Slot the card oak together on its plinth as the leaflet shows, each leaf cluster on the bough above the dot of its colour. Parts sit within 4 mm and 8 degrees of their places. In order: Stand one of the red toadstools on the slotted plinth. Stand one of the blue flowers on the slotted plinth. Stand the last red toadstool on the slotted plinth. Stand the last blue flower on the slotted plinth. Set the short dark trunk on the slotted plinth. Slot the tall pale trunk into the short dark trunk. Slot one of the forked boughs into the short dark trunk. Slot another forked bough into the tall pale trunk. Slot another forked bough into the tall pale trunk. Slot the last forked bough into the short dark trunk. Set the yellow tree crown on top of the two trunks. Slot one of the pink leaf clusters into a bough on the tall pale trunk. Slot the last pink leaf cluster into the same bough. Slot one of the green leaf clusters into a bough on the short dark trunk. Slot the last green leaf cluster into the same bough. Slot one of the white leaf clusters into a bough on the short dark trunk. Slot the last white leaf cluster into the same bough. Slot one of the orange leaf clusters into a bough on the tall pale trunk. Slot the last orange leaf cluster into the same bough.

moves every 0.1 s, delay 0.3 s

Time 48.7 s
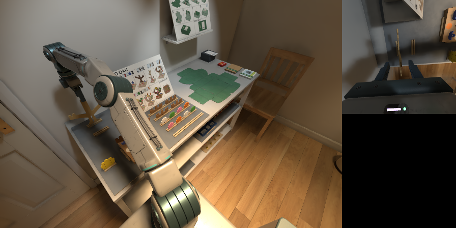C544 R383619400501600499571499429052e455569348

R500508501
R499502500
hold
R500500499
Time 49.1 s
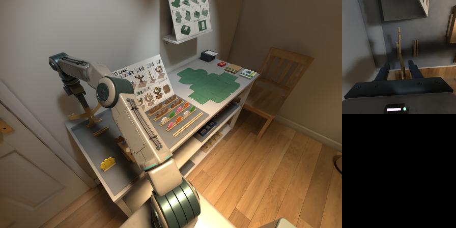C544 R383628401501600500571499429052e455571350

hold
hold
hold
R500500500500500500460
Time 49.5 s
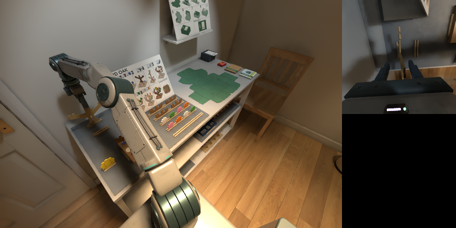C544 R383629401501600500571499429052e455571350

R500500500500500500460
R500500500500500500462
hold
hold
hold
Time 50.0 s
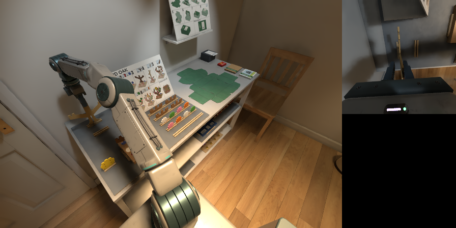C544 R383629401501600500571500429012e455571350

hold
R500493500
R500484500
R501472499500502500500
R503461498500505500500
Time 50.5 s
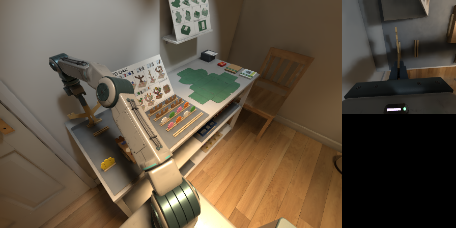C544 R383629401501600500571500429004e455571350

R508455496500510500500
R513456493500514500500
R518460490500517500500e516476495
R521464488500518500500
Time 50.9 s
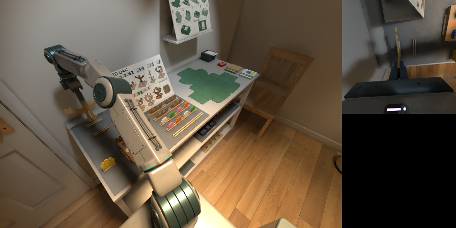C544 R384618400500600500568500427004e454570348

R525468487500518500500
R527470485500518499500
R529472484500518499500
R531475483499518500500
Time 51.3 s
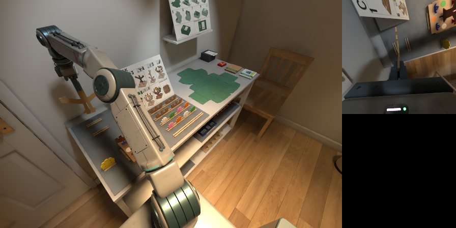C544 R391600397500600500549500413004e460559345

R532476482499518500500
R532477482500518500500
R532479482500518500500
R534480481499518500500
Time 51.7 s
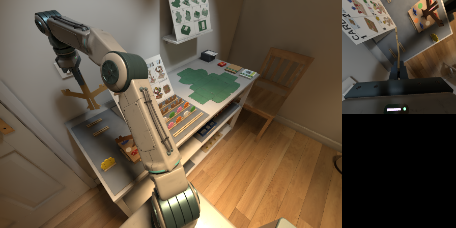C544 R403588390501600501523500403004e473545338

R534480481499518500500
R534481481500518500500
R535483481500518499500
R536485480500518499500
